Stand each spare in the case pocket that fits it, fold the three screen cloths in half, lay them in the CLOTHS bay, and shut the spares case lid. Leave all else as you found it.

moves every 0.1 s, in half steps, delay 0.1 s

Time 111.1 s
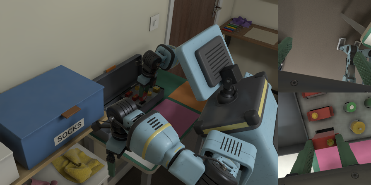C536 R518716542488599508559500581039e584677584 L497685404499600500543500590110e556646356

R501504502
R500500500
hold
hold
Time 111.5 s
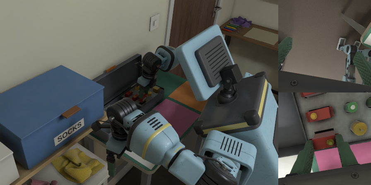C536 R518717542488599508559500581039e584678584 L497685404499600500543500590110e556646356

R500500500
R500502500
R500506500500502500500
R500508500
R500508500
R500508500
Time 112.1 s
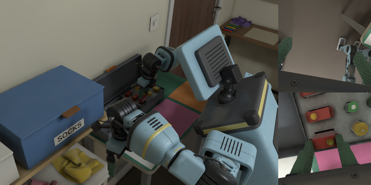C536 R518718542488599509560500580039e584678584 L497685404499600500543500590110e556646356

R500508500
R500508500
R500508500
R501508502
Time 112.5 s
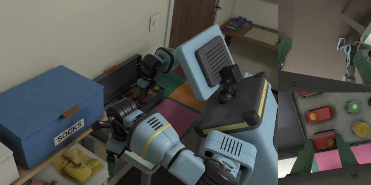C536 R518720542488599508560500580039e584679585 L497685404499600500543500590110e556646356

R501510502
R500512500
R499512498
R500512500
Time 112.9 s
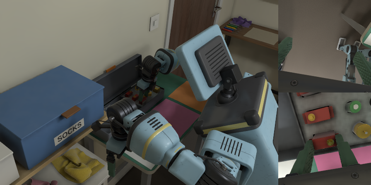C536 R518723543488599509560500580039e584681585 L497685404499600500543500590110e556646356

R500510500
R500508500
hold
hold
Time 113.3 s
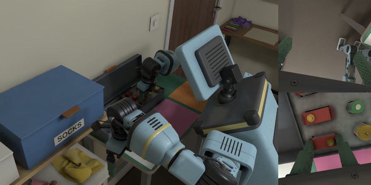C536 R518724543488599509560500580039e584681585 L497685404499600500543500590110e556646356

hold
R500500500500500500510
hold
hold
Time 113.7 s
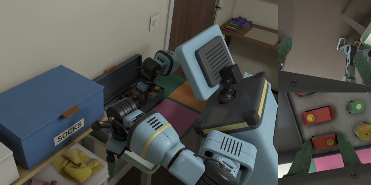C536 R518724543488599509560500580049e584681585 L497685404499600500543500590110e556646356

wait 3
R500490500
R500478500
R500466500
R503460498
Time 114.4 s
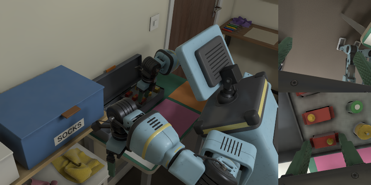C536 R518720543488599509560500580049e584680585 L497685404499600500543500590110e556646356

R512458493
R526458488500500500496
R546460478e519470508
R561460468500500500497
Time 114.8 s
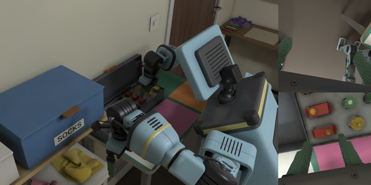C536 R523711540488599508560500580045e586674585 L497685404500600500543500590110e556646356

R567462466
R566464467
R557468472
R545476476
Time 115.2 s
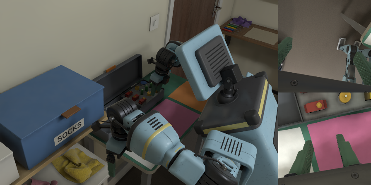C536 R536704533488599509560501580042e590669587 L497685404500600500543500590110e556646356

R525488486
R508496497
hold
hold
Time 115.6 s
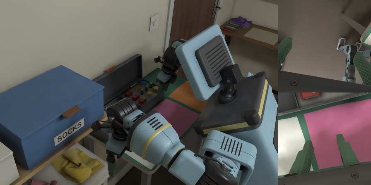C536 R540702531488599509560500580042e590668587 L497685404500600500543500590110e556646356

B499499499
B495495492
B488487479
B481479466
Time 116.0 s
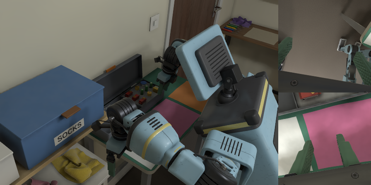C536 R543702533488599509561500579042e597668589 L497686407500600500544500590110e556646360

B476475459
B476475459
B481480467
B490489482
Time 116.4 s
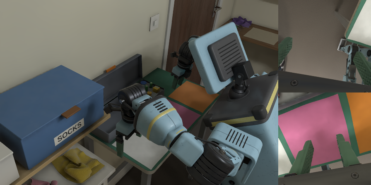C536 R568702550489599510570501571042e625668597 L507685430499600500555500583110e558646375

R494502497501500499500
hold
hold
hold
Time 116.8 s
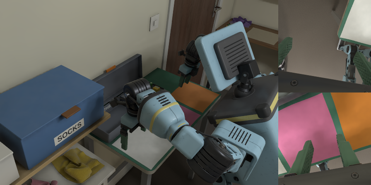C536 R569702550490599511571500570042e627668598 L506686431500600500556500583110e558646375

hold
hold
hold
E502501
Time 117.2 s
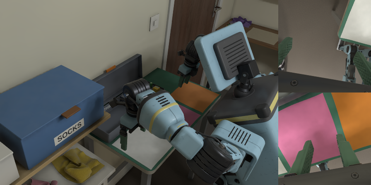C536 R569702550490599511571500570042e627668598 L507685432500600500556500583110e558646375

E516512
E536527
E549536
E542531
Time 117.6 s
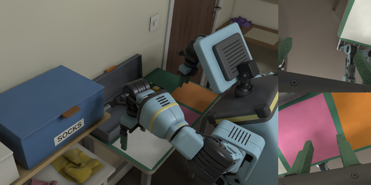C536 R569702550490599511571500570042e627668598 L507685432500600500556500583110e558646376

hold
hold
hold
hold
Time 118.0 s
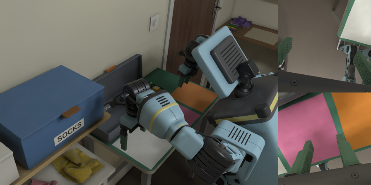C536 R569702550490599511571500570042e627668598 L507685432500600500556500583110e558646376

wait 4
R499502496497500499500
R502504489494498499500
R503504483491498497500e504498502
R504506478488498496500e503496501
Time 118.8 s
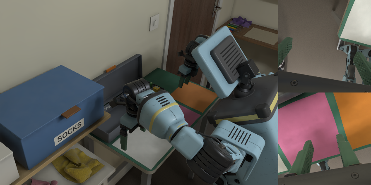C536 R570703548491599505570502571042e627668598 L507685432500600500556500583110e558646376

R505506472483496497500e503498501
R507508464479496495500e502504503
R509506460475496495500e504500502
R510504452472496495500e506502505
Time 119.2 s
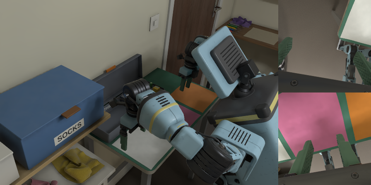C536 R571704541494599492569510572042e627668598 L507685432500600500556500583110e558646375

R513500448468498493500e504500502
R511496442464498490500e503498501
R511490439460500491500e505502504
R512484436458502492500e505502504
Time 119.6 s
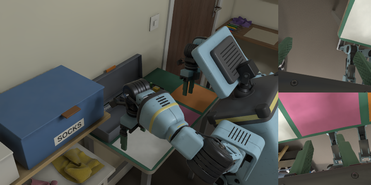C536 R574703527501593463569527567042e628668599 L507685432500600500556500583110e558646376

R512478433454504490500e505502504
R509470431453508488500e505502504
R502460433450512488500e505502504
R496450437448516487500e506504505
